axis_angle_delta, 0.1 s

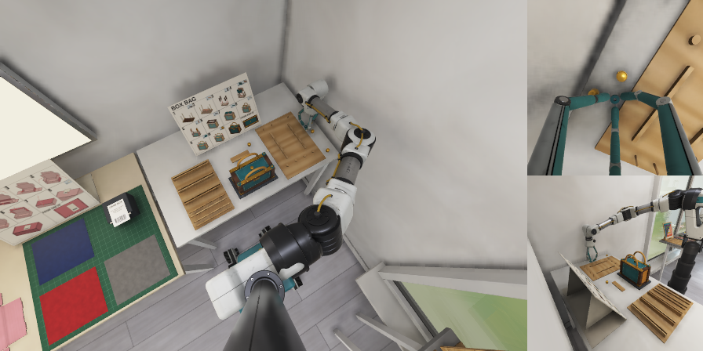R 550 -620 10, 0 1 -100, 0 100 1, 23, tips 0 -18 199, 16 9 199, -15 9 199. Base. Camera 30 -40 1126, 31 -18 -93, -50 -87 0

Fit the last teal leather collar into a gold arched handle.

position: 0.0 0.1 -0.7; thumb: 0.0 -0.1 0.0; index: 0.0 0.0 0.0; middle: 0.0 0.0 0.0
base: 0.0 0.0 0.0
